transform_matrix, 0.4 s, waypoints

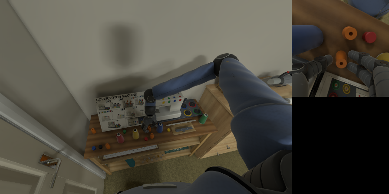R 581 -151 40, 0 0 -100, -32 95 0, 33, tips 0 -29 176, 15 27 178, -15 27 178. Base. Camera 137 -24 880, 68 -15 -71, -22 -98 0
matrix: -0.946 -0.324 0.000 0.581 -0.324 0.946 0.002 -0.151 -0.001 0.002 -1.000 0.040; gripper: 0.033; thumb: 0.000 -0.029 0.176; index: 0.015 0.027 0.178; middle: -0.015 0.027 0.178
base: 0.000 0.000 0.000

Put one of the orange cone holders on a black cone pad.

matrix: -0.946 -0.323 0.001 0.581 -0.323 0.946 0.003 -0.151 -0.002 0.002 -1.000 0.040; gripper: 0.023; thumb: 0.000 -0.023 0.176; index: 0.015 0.023 0.178; middle: -0.015 0.023 0.178
